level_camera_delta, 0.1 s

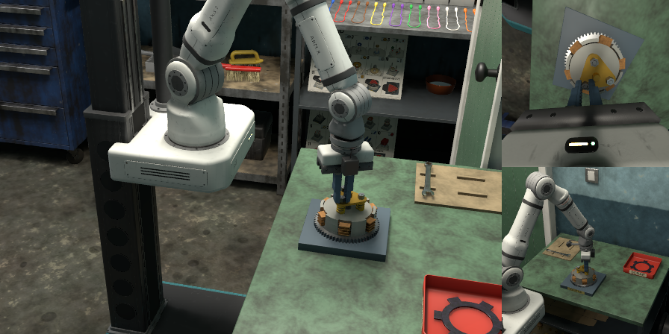R 203 781 1266, 0 100 0, 98 0 18, 12. Base. Camera 890, 0 49 87, 100 -1 0

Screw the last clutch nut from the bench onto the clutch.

R500500500500562501488 B500500500
